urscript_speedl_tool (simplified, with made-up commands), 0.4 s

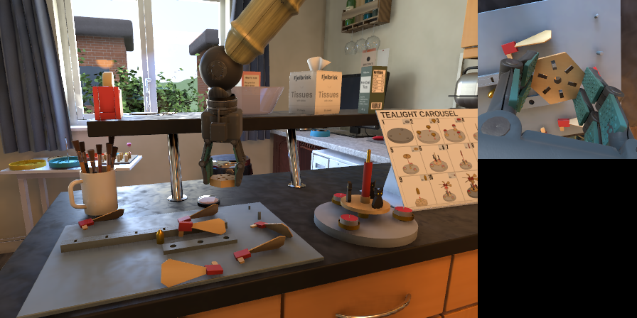R -35 176 662, 0 99 16, 99 2 -14, 57. Base. Camera 311, 0 21 98, 100 0 0

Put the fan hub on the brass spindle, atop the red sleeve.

speedl(in_tool([0.056, 0.240, -0.095, -0.09, 0.01, 0.50]), a=5)
rq_move(147)
set_base([0.000, 0.000, 0.000])
